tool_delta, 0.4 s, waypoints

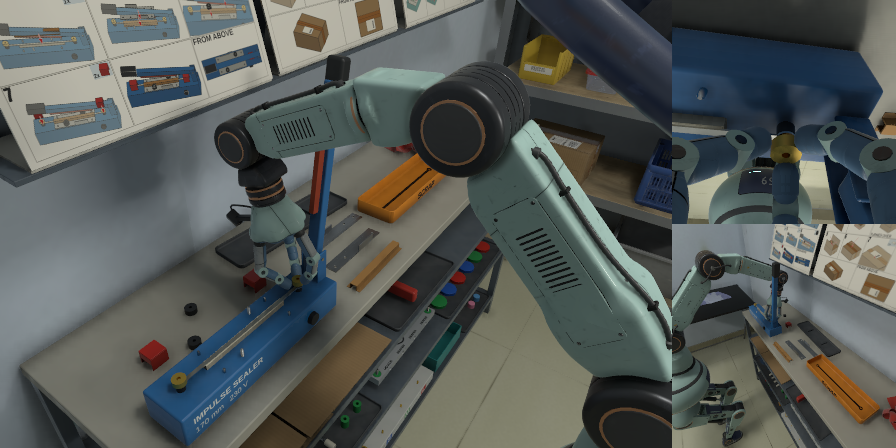R -60 558 653, 26 95 -14, 83 -15 54, 18, tips 0 -18 145, 15 8 146, -14 9 144. Base. Camera 1489, 1 57 82, 100 -1 0

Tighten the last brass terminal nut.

R500498494493505471501t500500500i499500500m498500501 B500500500
